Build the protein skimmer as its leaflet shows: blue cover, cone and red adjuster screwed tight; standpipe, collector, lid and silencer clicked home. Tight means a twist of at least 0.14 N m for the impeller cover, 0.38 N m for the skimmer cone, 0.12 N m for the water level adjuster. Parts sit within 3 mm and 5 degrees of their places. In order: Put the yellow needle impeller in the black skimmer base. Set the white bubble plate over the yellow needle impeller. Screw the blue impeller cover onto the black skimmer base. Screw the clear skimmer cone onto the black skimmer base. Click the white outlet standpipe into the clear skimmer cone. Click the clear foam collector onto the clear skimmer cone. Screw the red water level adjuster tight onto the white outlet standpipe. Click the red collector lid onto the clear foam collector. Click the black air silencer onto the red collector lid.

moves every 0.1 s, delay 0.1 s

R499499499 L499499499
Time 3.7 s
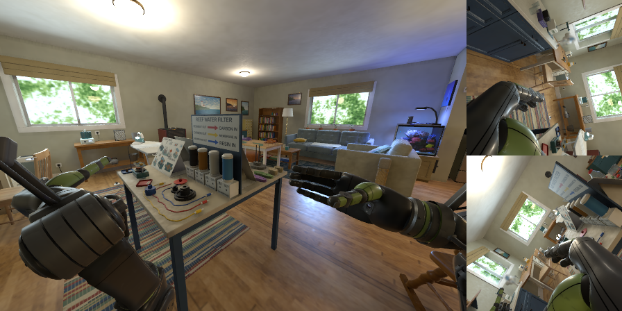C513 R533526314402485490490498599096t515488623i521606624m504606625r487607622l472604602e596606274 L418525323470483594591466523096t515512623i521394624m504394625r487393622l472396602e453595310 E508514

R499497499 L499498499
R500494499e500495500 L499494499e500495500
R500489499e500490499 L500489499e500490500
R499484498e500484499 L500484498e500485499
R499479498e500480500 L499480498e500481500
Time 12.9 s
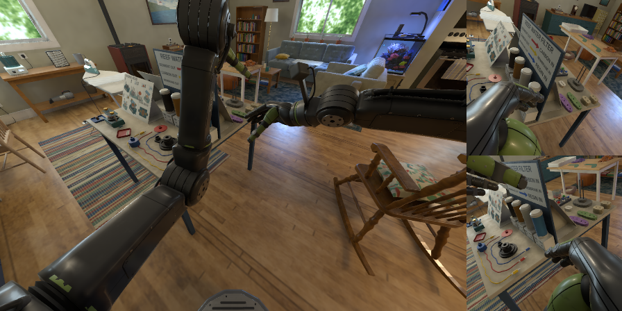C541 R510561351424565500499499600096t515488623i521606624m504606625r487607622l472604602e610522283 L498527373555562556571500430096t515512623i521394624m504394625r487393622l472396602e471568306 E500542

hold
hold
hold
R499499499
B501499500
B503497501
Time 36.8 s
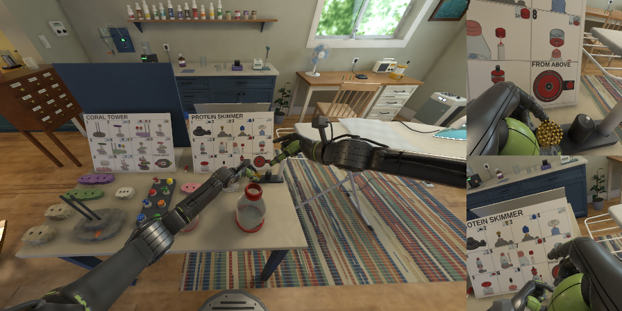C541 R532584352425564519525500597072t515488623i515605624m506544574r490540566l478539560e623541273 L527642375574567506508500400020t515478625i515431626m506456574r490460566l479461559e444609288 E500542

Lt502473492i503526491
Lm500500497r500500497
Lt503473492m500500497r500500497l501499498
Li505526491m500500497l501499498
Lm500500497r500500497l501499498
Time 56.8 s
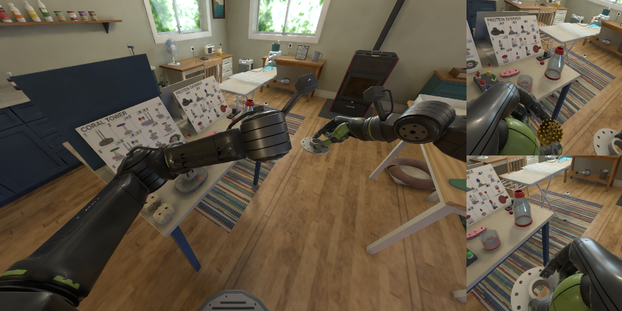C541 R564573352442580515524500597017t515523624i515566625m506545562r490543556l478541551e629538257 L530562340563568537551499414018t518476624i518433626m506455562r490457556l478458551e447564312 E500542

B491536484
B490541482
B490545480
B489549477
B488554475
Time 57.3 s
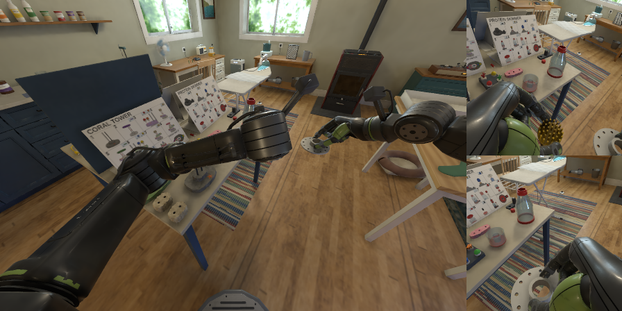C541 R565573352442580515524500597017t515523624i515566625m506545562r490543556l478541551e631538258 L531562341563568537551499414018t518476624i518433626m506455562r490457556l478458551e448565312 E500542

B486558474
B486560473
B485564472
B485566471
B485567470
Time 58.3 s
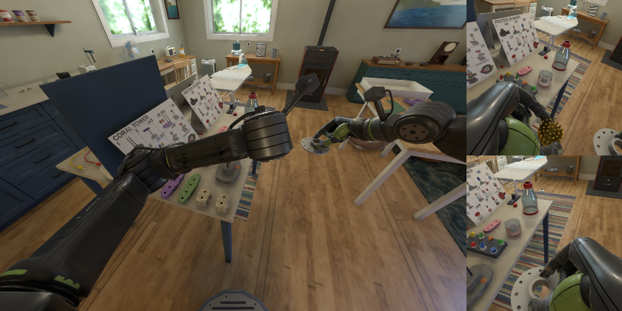C541 R565573352442580515525500597017t515523624i515566625m506545562r490543556l478541551e632539259 L531562341563569537551499414018t518476624i518433626m506455562r490457556l478458551e450565313 E500542

B484570468
B485568469
B485567470
B485566471
B486562472
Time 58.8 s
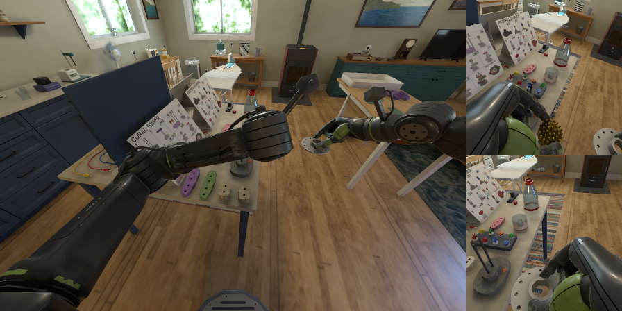C541 R565573352442580515525500597017t515523624i515566625m506545562r490543556l478541551e632539259 L531562341563569537551499414018t518476624i518433626m506455562r490457556l478458551e450564313 E500542

B486559473
B486557474
B488553476
B489548478
B489544480
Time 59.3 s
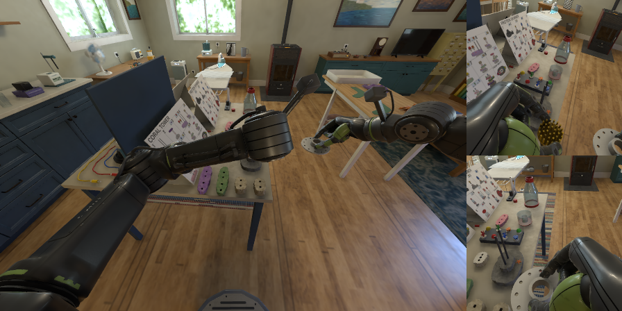C541 R565573352442580515525500597017t515523624i515566625m506545562r490543556l478541551e632539258 L531562341563568537551499414018t518476624i518433626m506455562r490457556l478458551e450564313 E500542

B490540482
B492535485
B493529487
B494524489
B495518492
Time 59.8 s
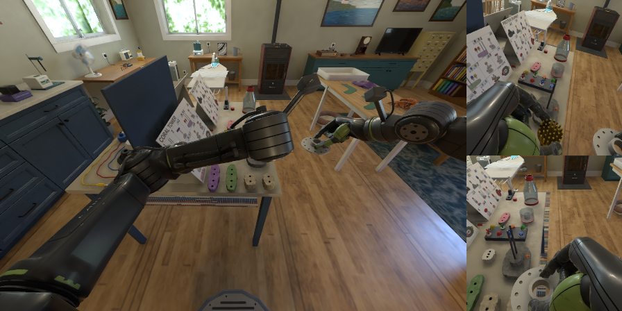C541 R566573352442580515525500597017t515523624i515566625m506545562r490543556l478541551e631539257 L531562341563568537551499414018t518476624i518433626m506455562r490457556l478458551e449564313 E500542

B497513494
B499507497
B499503499
B498504498
B497510495
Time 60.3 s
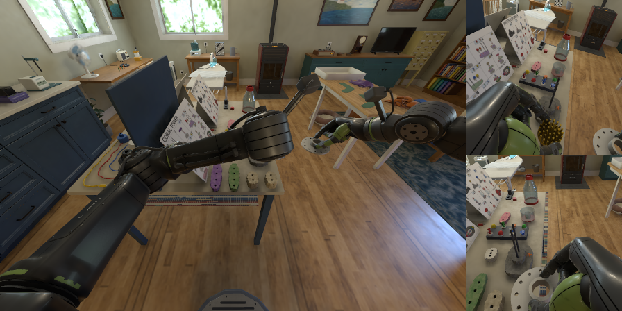C541 R565573352442580515525500597017t515523624i515566625m506545562r490543556l478541551e630539256 L531562341563568537551499414018t518476624i518433626m506455562r490457556l478458551e448564312 E500542

B496516492
Lt503474492 B495522490
Rt501514497i502488497 B493528488
B492533485
R499499499 B491538483
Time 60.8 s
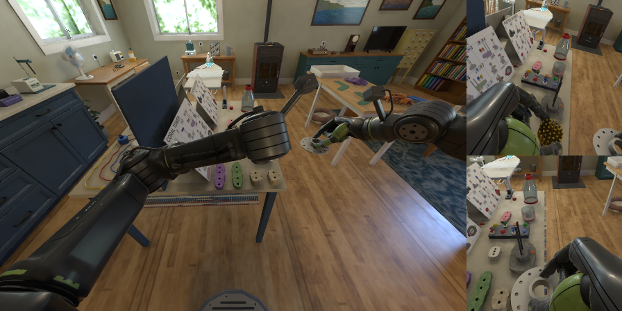C541 R564573352442580515524500597017t515523624i515566625m506545562r490543556l478541551e630538257 L530562340563568537551499414018t518476624i518433626m506455562r490457556l478458551e448565312 E500542

B490543480
B488547478
B487551476
B487556475
B487559473
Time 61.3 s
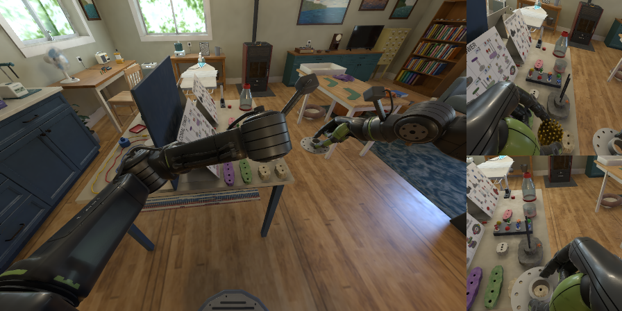C541 R564573352442580515524500597017t515523624i515566625m506545562r490543556l478541551e631538258 L530562340563568537551499414018t518476624i518433626m506455562r490457556l478458551e448564312 E500542

B486562472
B485565470
B484568469
B484569468
B484570468
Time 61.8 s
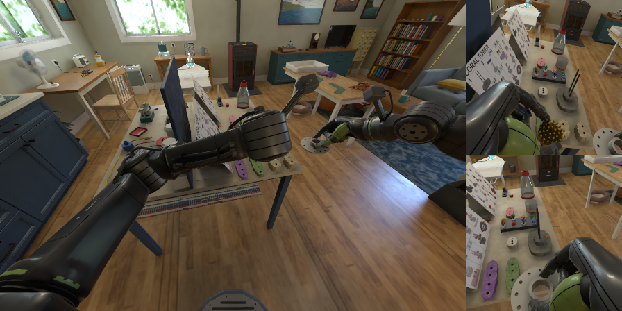C541 R565573352442580515524500597017t515523624i515566625m506545562r490543556l478541551e632538259 L531562341563569537551499414018t518476624i518433626m506455562r490457556l478458551e449564313 E500542

B483571467
B483572467
B484571467
B484572467
B484570468
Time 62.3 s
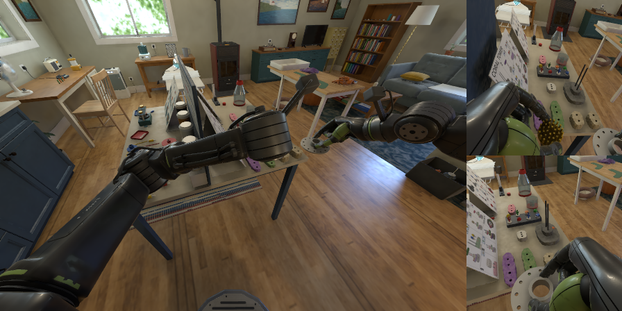C541 R565573352442580515525500597017t515523624i515566625m506545562r490543556l478541551e632539259 L531562341563568537551499414018t518476624i518433626m506455562r490457556l478458551e450564313 E500542

B484569469
B485565470
B485563471
B485562472
B486557474
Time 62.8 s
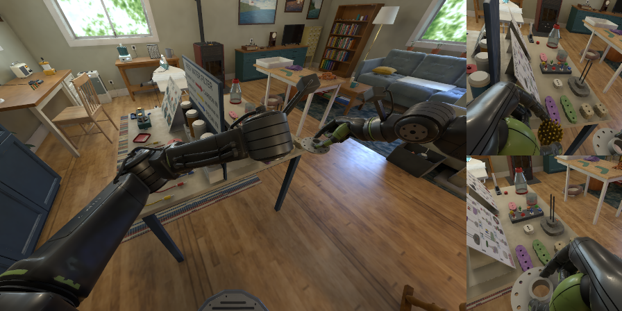C541 R565573352442580515525500597017t515523624i515566625m506545562r490543556l478541551e632539259 L531562341563568537551499414018t518476624i518433626m506455562r490457556l478458551e450564313 E500542

B487554475
B489549477
B489546479
B490541482
B491536484
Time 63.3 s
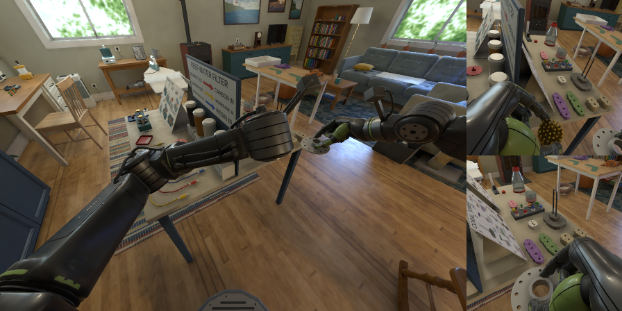C541 R565573352442580515525500597017t515523624i515566625m506545562r490543556l478541551e632539258 L531562341563568537551499414018t518476624i518433626m506455562r490457556l478458551e450564313 E500542

B493530486
B494525488
B495519491
B496514493
B498508496
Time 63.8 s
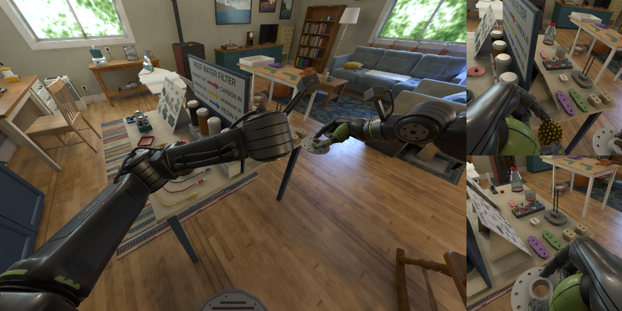C541 R565573352442580515525500597017t515523624i515566625m506545562r490543556l478541551e631539257 L531562341563568537551499414018t518476624i518433626m506455562r490457556l478458551e449564312 E500542

B499504498
B499504496
B498510490
B497518483
B496525477
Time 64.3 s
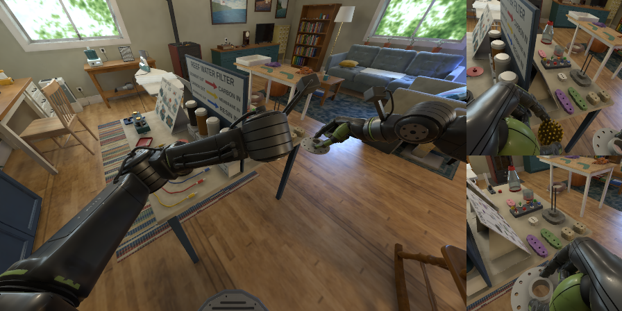C541 R565574352441580515525500597017t515523624i515566625m506545562r490543556l478541551e628539257 L531562340563569537551499414018t518476624i518433626m506455562r490457556l478458551e446564311 E500542

B496532471
B495538465
B494543459
B493549454
B493553450
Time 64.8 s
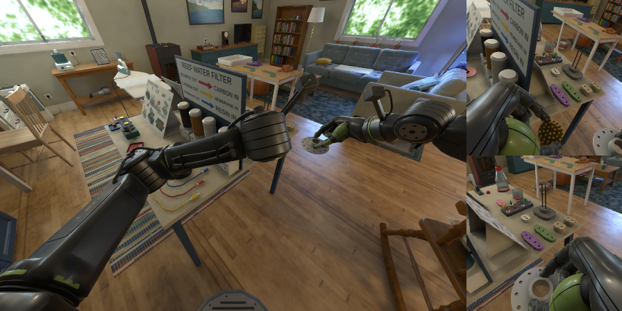C541 R564573352442580515524500597017t515523624i515566625m506545562r490543556l478541551e631538259 L530562341563568537551499414018t518476624i518433626m506455562r490457556l478458551e447565312 E500542

B493558446
B492562442
B492564439
B492567436
B492570435
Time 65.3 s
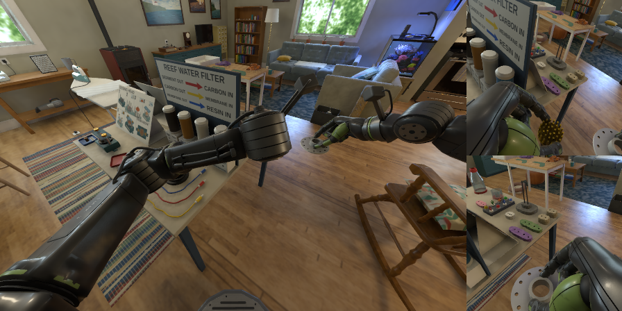C541 R565573352442580515524500597017t515523624i515566625m506545562r490543556l478541551e632538261 L531562341563568537551499414018t518476624i518433626m506455562r490457556l478458551e448565312 E500542

B492572433
B492571433
B492571433
B492571434
B492570435
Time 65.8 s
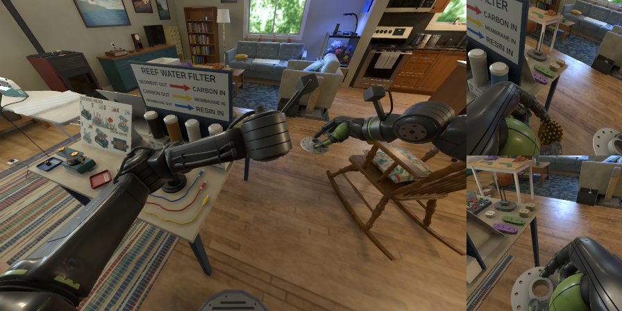C541 R565573352442580515524500597017t515523624i515566625m506545562r490543556l478541551e632538261 L531562341563568537551499414018t518476624i518433626m506455562r490457556l478458551e449565312 E500542

B492566437
B492564439
B493561442
B493558446
B493552451
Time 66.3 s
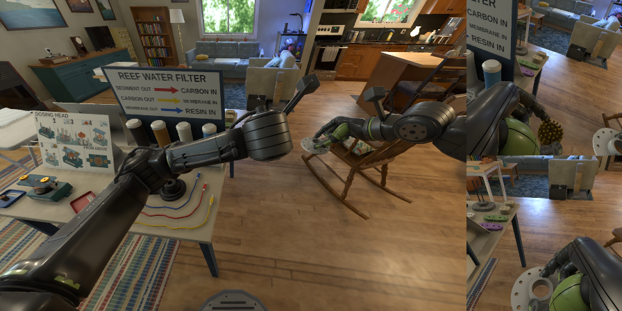C541 R565573352442580515525500597017t515523624i515566625m506545562r490543556l478541551e632539260 L531562341563568537551499414018t518476624i518433626m506455562r490457556l478458551e449564312 E500542

B493547456
B494542461
B495536467
B496530472
B497523478
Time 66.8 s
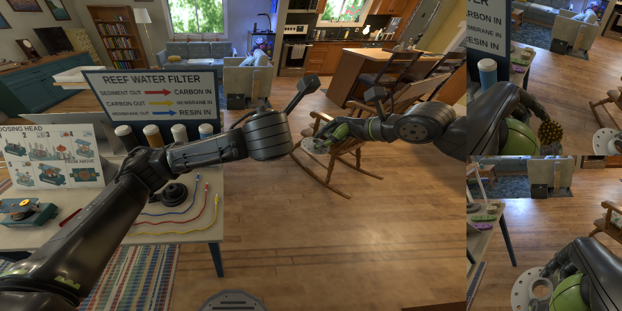C541 R565573352442580515525500597017t515523624i515566625m506545562r490543556l478541551e631539258 L531562341563568537551499414018t518476624i518433626m506455562r490457556l478458551e449564312 E500542

B497516484
B498510490
hold
hold
hold
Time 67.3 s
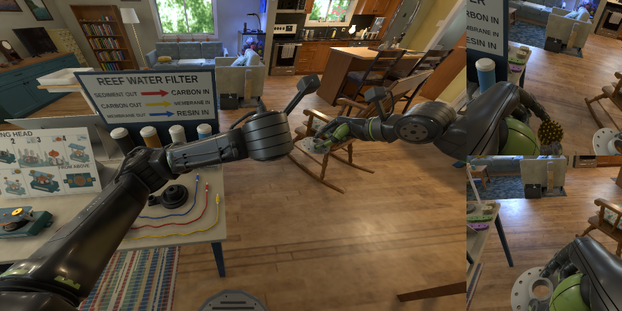C541 R565573352442580515525500597017t515523624i515566625m506545562r490543556l478541551e630539256 L531562341563568537551499414018t518476624i518433626m506455562r490457556l478458551e448564312 E500542

hold
hold
R491502497 L490502499e490497501
R483508497 L482508500e478494501
R471517496 L468515502500499500500e464499499
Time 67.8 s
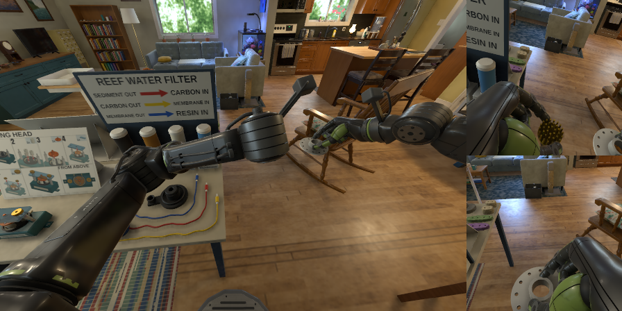C541 R563574352442580515525500597017t515523624i515566625m506545562r490543556l478541551e629538257 L529563341563568537551499414018t518476624i518433626m506455562r490457556l478458551e445564312 E500542

R460523495 L456521504500498500500e452509495
R453528494 L448526504e446516489
R451528494 L446524504500498500500
R451529493 L445524503
R452529493 L446522504500499500500e445513472
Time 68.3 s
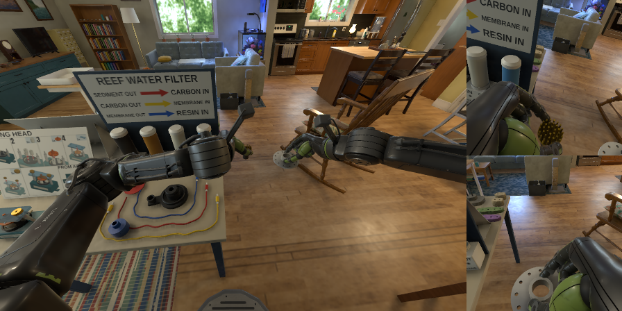C541 R541588349442580514524500597017t515523624i515566625m506545562r490543556l478541551e624536269 L504575343562568539554499416018t518476624i518433626m506455562r490457556l478458551e420569307 E500542

R452529493 L445521504500498500500e443510466
R451529493 L444521504500498500500e446507461
R451529494 L444521504500498500500e449503457
R451529494 L444521504500498500500e452499453
R452529493 L445522504500498500500e457496451
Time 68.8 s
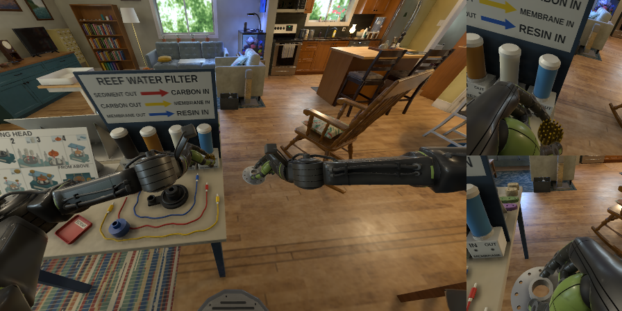C541 R515605345442580514524500597017t515523624i515566625m506545562r490543556l478541551e609543291 L475588345561568541556499417018t518476624i518433626m506455562r490457556l478458551e391574288 E500542

R452530493 L446524503500498500500e463492451
R453529493 L448526503500498500500e470490454
R453529493 L450529504500498500500e477489459
R455529493t502517496i502485496 L453533504500498500500
R459526494t503520495i503483495e454524513 L455536503
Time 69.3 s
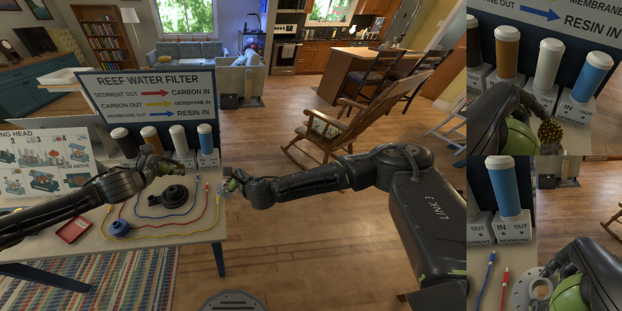C541 R489622341442580514524500597017t515523624i515566625m506545562r490543556l478541551e586556308 L447603348559568542559499419018t518476624i518433626m506455562r490457556l478458551e373570262 E500542

R470518496t503522494i503480494e465516508 L460537502500498500500
R482511497t503525492i504477492 L466537502
R493504498500501500500t502526492i504476491 L482529501
R499500498t502525492 L494520499
Ri503475491 L500510499
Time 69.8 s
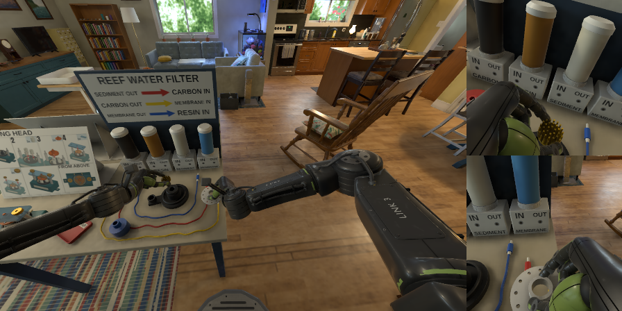C541 R477629340442580515525500597016t516525624i516566625m506545562r490543556l478541551e571564312 L430622349559568543560499420018t518476624i518433626m506455562r490457556l478458551e370568252 E500542

hold
Rt501517495i501483494
Ri503484495
hold
hold
